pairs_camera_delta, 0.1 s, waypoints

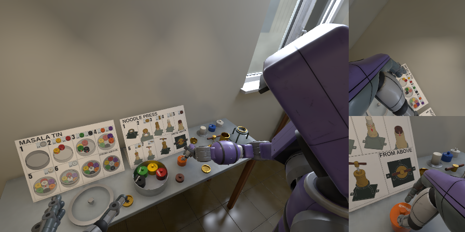R 57 241 965, -52 62 58, 29 -51 81, 17, tips 15 24 124, 15 69 125, 6 43 74, -10 40 66. L -155 156 289, -2 -39 92, 100 -4 0, 96, tips 15 12 123, 21 -106 124, 4 -106 125, -13 -107 122. Base. Camera 1631, 6 -83 -55

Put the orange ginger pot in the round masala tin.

R: position x=-4 y=+7 z=+6 rotation rx=+0.2 ry=-0.2 rz=-0.1 grip=-5 thumb thumb_x=+0 thumb_y=+3 thumb_z=+0 index index_x=+0 index_y=-5 index_z=+0 middle middle_x=+0 middle_y=+0 middle_z=+0 ring ring_x=+0 ring_y=+0 ring_z=+0 | L: position x=+1 y=-1 z=-1 rotation rx=-0.1 ry=-0.1 rz=-0.2 | base forward=+0 left=+0 turn_left=+0.0
